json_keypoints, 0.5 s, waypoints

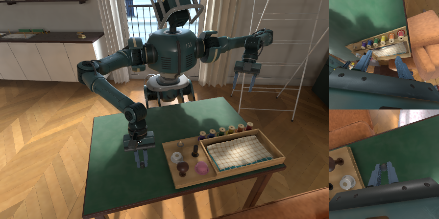R 592 -275 80, 30 -3 -95, -5 -100 1, 17. L 380 248 208, 42 -32 -85, 60 80 0, 62. Base. Camera 1037 -274 666, -78 16 -61, 23 97 -3
{"right": {"points": [556.0, -271.2, 194.1, 592.6, -256.0, 79.4, 590.6, -293.3, 79.9]}, "left": {"points": [329.2, 285.6, 309.4, 404.8, 280.5, 207.7, 355.5, 214.8, 207.5]}, "base": [0.0, 0.0, 0.000]}

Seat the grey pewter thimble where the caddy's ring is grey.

{"right": {"points": [433.6, -124.4, 187.3, 462.5, -98.6, 72.4, 471.8, -132.0, 72.5]}, "left": {"points": [329.3, 285.4, 309.7, 404.9, 280.4, 208.0, 355.6, 214.7, 207.8]}, "base": [0.1, -0.1, 0.000]}
